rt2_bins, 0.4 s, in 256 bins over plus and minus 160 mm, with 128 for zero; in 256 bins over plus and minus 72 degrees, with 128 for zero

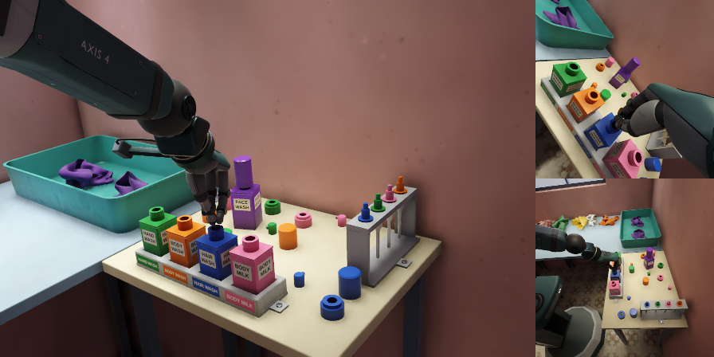R 509 155 932, 0 0 -100, 95 30 0, 0, tips 16 44 123, 24 51 125, 7 49 125. Base. Camera 7 -395 1269, 71 61 -35, 63 -78 -7

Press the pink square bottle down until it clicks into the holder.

0 128 84 133 128 128 116 255 128 128 128 128 128 128 128 128 128 128 128 128
